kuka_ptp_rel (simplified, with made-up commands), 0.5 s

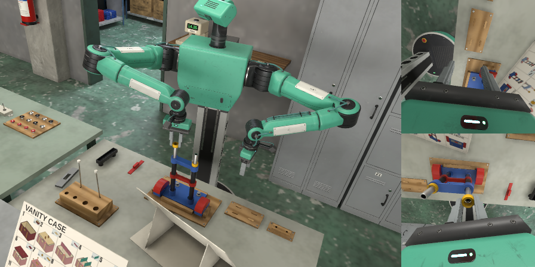R joints 103 26 -106 118 -84 76 87, 454 -50 335, -1 0 -100, 5 -100 0, 26. L joints 92 63 -113 135 75 -74 -28, 388 259 240, 0 -1 -100, 98 -21 0, 60. Torso joints 715. Base. Camera 1537 269 1141, -82 -16 -55, -26 96 10

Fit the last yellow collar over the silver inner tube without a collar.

R: PTP_REL {A1 -0.43, A2 -0.05, A3 -0.46, A4 -0.02, A5 -0.63, A6 -0.42, A7 0.09}
R: GRIP(1.2)
L: PTP_REL {A1 -0.03, A2 -0.07, A3 0.00, A4 -0.06, A5 0.00, A6 0.01, A7 0.02}
